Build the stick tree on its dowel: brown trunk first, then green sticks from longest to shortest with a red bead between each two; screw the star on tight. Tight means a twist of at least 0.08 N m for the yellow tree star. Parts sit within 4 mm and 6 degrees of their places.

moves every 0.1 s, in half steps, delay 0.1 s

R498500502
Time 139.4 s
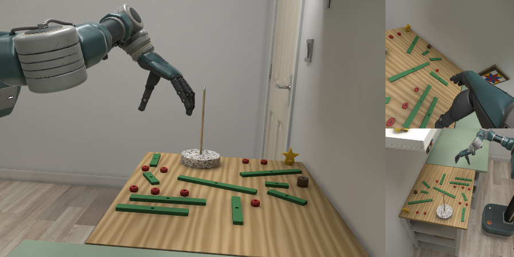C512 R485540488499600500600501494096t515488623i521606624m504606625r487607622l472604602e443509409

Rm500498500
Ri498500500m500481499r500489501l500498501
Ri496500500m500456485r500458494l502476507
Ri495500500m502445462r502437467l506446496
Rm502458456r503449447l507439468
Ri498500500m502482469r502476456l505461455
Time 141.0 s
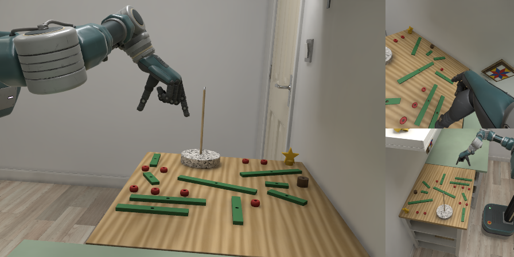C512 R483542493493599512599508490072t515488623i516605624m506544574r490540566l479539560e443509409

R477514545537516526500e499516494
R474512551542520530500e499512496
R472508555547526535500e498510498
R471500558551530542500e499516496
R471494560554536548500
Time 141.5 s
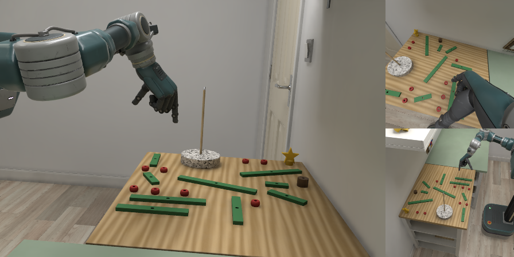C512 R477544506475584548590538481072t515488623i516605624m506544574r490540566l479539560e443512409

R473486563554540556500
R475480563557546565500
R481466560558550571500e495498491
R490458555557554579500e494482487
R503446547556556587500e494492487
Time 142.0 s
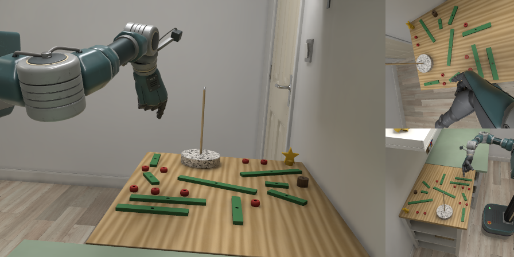C512 R471537522470533589547587484072t515488623i516606624m506544574r490540566l479539560e443520409

R514448540556558599500e497526495
R532442531555560607500e495526493
R544444520554560615500e495524493
R557446510555558621500e493524491
R571456498554556627500e495530495
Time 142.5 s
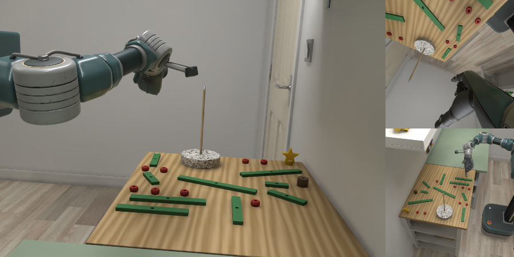C512 R480521531518479596461588526072t515488623i516606624m506544574r490540566l479539560e442521407

R583464486555554633500e495528495
R595472475561552638500e494532497
R604482467567552639500e496528499
R606488463570552629500
R598494462565552610500
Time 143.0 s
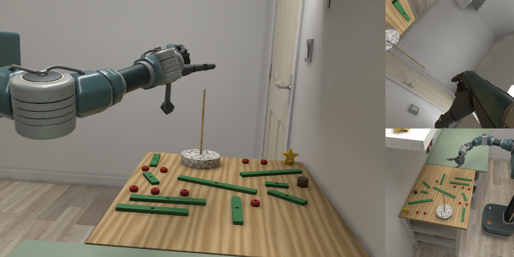C512 R506514524577499564437485576072t515488623i515606624m506544574r490540566l479539560e441527406

R586500466556552591500
R573508468547550578500
R563522469538550570500e509510522
R551538467532548569500e509510522
R537552467528548569500e509508522
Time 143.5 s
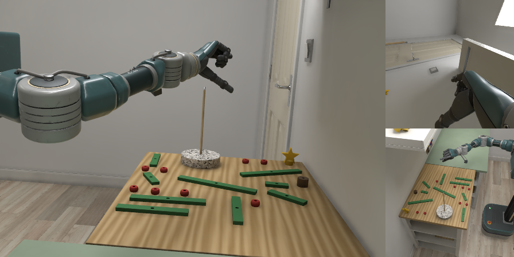C512 R526518514584541536507427568072t515488623i515606624m506544574r490540566l479539560e442529409

R525558465526546568500
R515562468525546566500
R509560465525548562500e508500517
R503556464526550560500e509500522
R500548462526550554500e509496520
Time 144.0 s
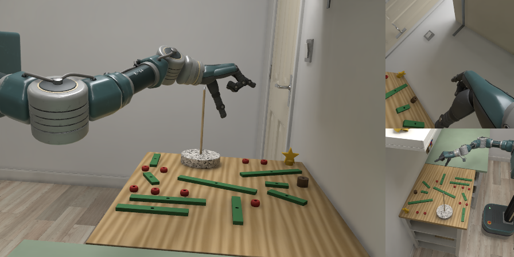C512 R531533505562575522565435539072t515488623i515606624m506544574r490540566l479539560e444530414

R498544461525552550500e509498522
R495540463524552544500e509496522
R491532466523550540500e509496522
R486530468519548535500e507500519
R484526471518546531500e507500519
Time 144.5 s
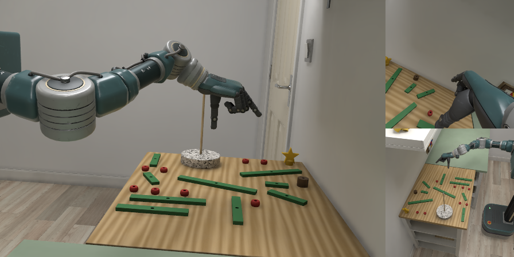C512 R529546494532592521594470486072t515488623i515606624m506544574r490540566l479539560e446530418

R483522475514542528500e506498517
R483518477511536524500e506496515
R482514481507532519500e504498513
R482514485506526515500e505498511
R485510490504522513500
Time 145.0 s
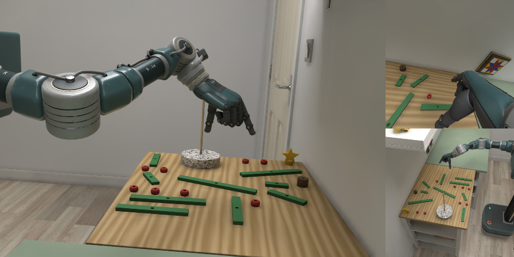C512 R525551488519595523588493453072t515488623i515606624m506544574r490540566l479539560e447529421

R489506492503516510500
R492502497501510506500
hold
R496500501500502500500
R498500502
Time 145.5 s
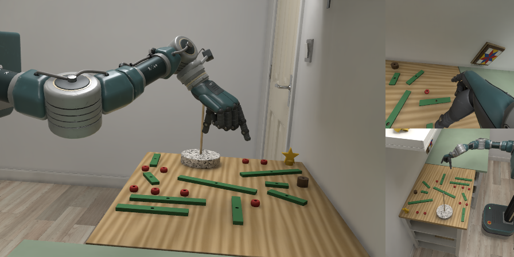C512 R523553486516596523583500445072t515488623i515606624m506544574r490540566l479539560e448529423

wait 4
R495498503
hold
R495498503
hold
hold
hold
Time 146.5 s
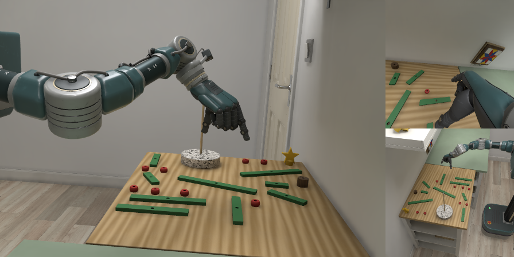C512 R523553487516596523583500444072t515488623i515606624m506544574r490540566l479539560e448529423

B504504500
B510512500
B519522500
B527532501
B535540501
B540547501
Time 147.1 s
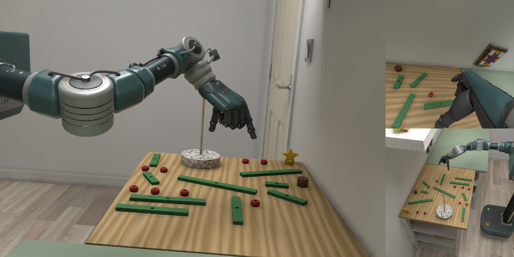C512 R528553491516596523583500444072t515488623i515606624m506544574r490540566l479539560e455529430

R498498502 B544551500
B546553501
B546552501
B544551501
B541547500
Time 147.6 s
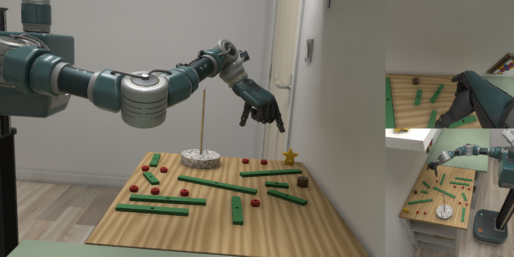C512 R553553518515596523583500445072t515488623i515606624m506544574r490540566l479539560e478529454

B536542500
B530535501
B523527501
B515517500
hold
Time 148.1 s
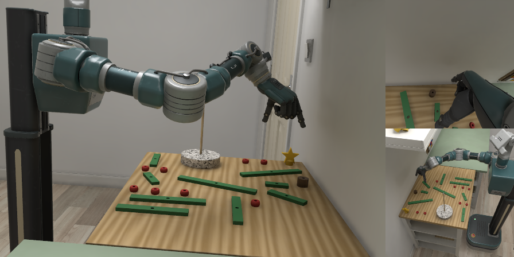C512 R572553538515596523583500445072t515488623i515606624m506544574r490540566l479539560e497529473

hold
hold
hold
hold
hold
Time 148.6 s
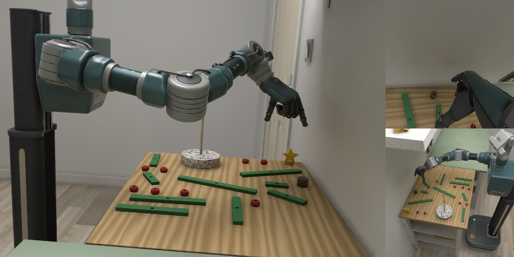C512 R573553538516596523583500445072t515488623i515606624m506544574r490540566l479539560e498529474

hold
hold
hold
R504514503500502500500t500503501i500498501
R512530504500506500500t500508501i500492501
